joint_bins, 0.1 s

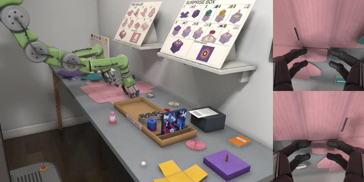R joints 0 24 31 36 162 85 63, 700 -171 7, 34 11 -94, -4 99 10, 41, tips 18 -29 130, 18 28 130, -18 28 130, -18 -29 131. L joints -2 27 18 52 33 -92 -62, 695 151 16, 34 -11 -94, 4 99 -10, 57, tips 18 36 137, 18 -37 137, -18 -37 137, -18 37 137. Torso joints 707. Base. Camera -4 -1423 533, 48 81 -33, 86 -51 1

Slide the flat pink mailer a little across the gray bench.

128 115 137 138 126 134 126 84 128 128 128 128 128 128 128 128 128 128 128 128 128 116 134 138 130 122 131 117 128 128 128 128 128 128 128 128 128 128 128 128 128 128 128 128
